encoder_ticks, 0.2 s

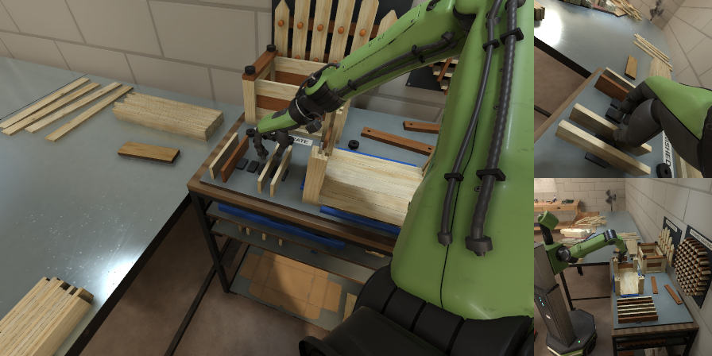R joints -38 128 101 18 104, 518 -339 920, 2 5 -100, 83 56 4, 14, tips 15 32 124, 24 61 125, 6 61 125, -10 40 66. Torso joints 608. Base. Head -35 47. Camera 115 -46 1363, 56 -39 -73, -58 -82 0
1615,3500,3194,2251,3236,14,15,32,124,24,61,125,6,61,125,-10,40,66,608,0,0,2048,1648,2582

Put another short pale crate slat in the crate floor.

1610,3504,3200,2236,3233,14,15,32,125,24,61,125,6,61,126,-10,40,66,608,0,0,2048,1649,2582
